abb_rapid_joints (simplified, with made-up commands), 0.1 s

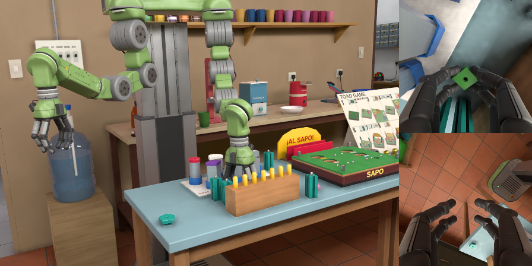R joints 55 -21 87 50 115 154 -66, 310 -525 1001, 0 0 -100, -58 82 0, 34, tips 19 -25 146, 18 25 146, -18 25 146, -18 -25 146. L joints -23 17 22 57 140 117 12, 530 4 820, 0 1 -100, 88 48 0, 16, tips 19 15 146, 18 -16 146, -18 -16 145, -18 15 146. Torso joints 763. Base. Camera 1460 -588 1236, -88 43 -20, 45 89 -5
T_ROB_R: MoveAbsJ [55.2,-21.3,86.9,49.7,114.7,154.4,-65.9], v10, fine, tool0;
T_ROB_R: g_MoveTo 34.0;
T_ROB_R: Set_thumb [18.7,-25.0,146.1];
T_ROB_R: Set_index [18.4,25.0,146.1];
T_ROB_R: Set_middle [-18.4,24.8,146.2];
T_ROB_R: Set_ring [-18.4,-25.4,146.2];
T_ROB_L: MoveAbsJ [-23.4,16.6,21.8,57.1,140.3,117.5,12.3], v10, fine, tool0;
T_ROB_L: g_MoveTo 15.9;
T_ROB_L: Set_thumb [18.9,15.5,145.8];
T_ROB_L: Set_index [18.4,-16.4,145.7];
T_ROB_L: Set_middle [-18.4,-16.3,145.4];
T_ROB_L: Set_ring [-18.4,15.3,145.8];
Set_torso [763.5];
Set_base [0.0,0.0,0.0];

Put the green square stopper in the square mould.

T_ROB_R: MoveAbsJ [55.3,-21.4,86.9,49.7,114.7,154.4,-65.9], v10, fine, tool0;
T_ROB_R: Set_thumb [18.7,-25.1,146.1];
T_ROB_R: Set_index [18.4,25.1,146.0];
T_ROB_R: Set_middle [-18.4,24.6,146.1];
T_ROB_R: Set_ring [-18.4,-25.5,146.1];
T_ROB_L: MoveAbsJ [-23.3,15.3,24.7,58.4,137.6,122.2,10.5], v150, fine, tool0;
T_ROB_L: g_MoveTo 1.4;
T_ROB_L: Set_thumb [18.5,5.3,141.8];
T_ROB_L: Set_index [18.4,-2.1,140.8];
T_ROB_L: Set_middle [-18.4,-1.9,139.6];
T_ROB_L: Set_ring [-18.4,0.1,140.3];
Set_base [-0.1,-0.1,0.0];
